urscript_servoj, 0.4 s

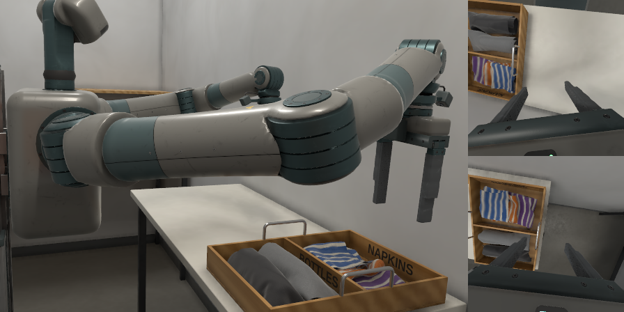R joints 103 58 -83 87 -82 108 -149, 610 -445 239, 0 4 -100, 0 -100 -4, 101. L joints 96 27 -77 93 98 -97 -94, 625 75 211, 3 -15 -99, -30 94 -15, 98. Torso joints 607. Base. Camera 10 -1048 445, 40 90 -16, 92 -40 4
servoj([1.8053, 1.0118, -1.4446, 1.5151, -1.4285, 1.8805, -2.6054]) # right
rq_move(55) # right
servoj([1.6793, 0.4635, -1.3418, 1.6251, 1.7166, -1.6887, -1.6396]) # left
rq_move(59) # left
set_torso([0.607])
set_base([0.000, 0.000, 0.0000])

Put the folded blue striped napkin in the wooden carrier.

servoj([1.8481, 1.0714, -1.4677, 1.6048, -1.4080, 1.9055, -2.5751]) # right
rq_move(27) # right
servoj([1.7255, 0.6252, -1.3574, 1.7779, 1.7708, -1.7809, -1.5119]) # left
rq_move(29) # left
set_base([0.000, 0.000, -0.0005])
